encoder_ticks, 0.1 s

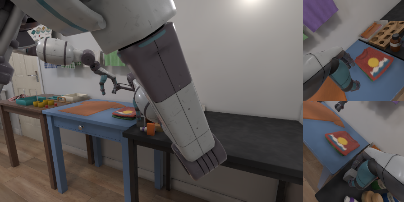R joints 52 13 -53 114 12 -89 34, 588 136 841, 0 -1 -100, 91 42 -1, 33, tips 22 32 153, 30 86 154, 6 85 155. L joints 89 84 -78 117 62 -48 34, 633 433 956, 0 0 -100, -99 15 0, 60, tips 22 -18 153, 30 -98 154, 6 -98 154. Torso joints 482. Base. Camera -110 -418 1120, 81 55 -21, 56 -83 -1
2635,2192,1443,3343,2179,1038,2440,33,22,32,153,30,86,154,6,85,155,3056,3001,1158,3380,2757,1504,2436,60,22,-18,153,30,-98,154,6,-98,154,482,0,0,2048

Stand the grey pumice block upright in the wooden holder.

2635,2192,1443,3343,2179,1038,2440,26,22,35,153,30,82,154,6,80,155,3056,3001,1157,3380,2757,1504,2436,60,22,-18,153,29,-99,154,6,-98,154,482,0,0,2048
